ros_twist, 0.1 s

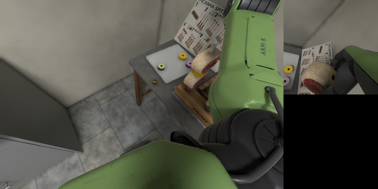R 517 -597 496, -20 -15 -97, 91 -39 -13, 48, tips 15 15 124, 21 77 125, 4 77 125, -12 77 121. Base. Camera 112 -28 654, 45 -20 -87, -40 -92 0

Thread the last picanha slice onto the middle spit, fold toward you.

twist: {linear: {x: 0.000, y: 0.000, z: 0.000}, angular: {x: 0.00, y: 0.00, z: 0.00}}
gripper: {position: 0.033}
thumb: {thumb_x: 0.000, thumb_y: 0.000, thumb_z: 0.000}
index: {index_x: 0.000, index_y: 0.000, index_z: 0.000}
middle: {middle_x: 0.000, middle_y: 0.000, middle_z: 0.000}
ring: {ring_x: 0.000, ring_y: 0.000, ring_z: 0.000}
cmd_vel: {linear: {x: 0.000, y: 0.000}, angular: {z: 0.46}}
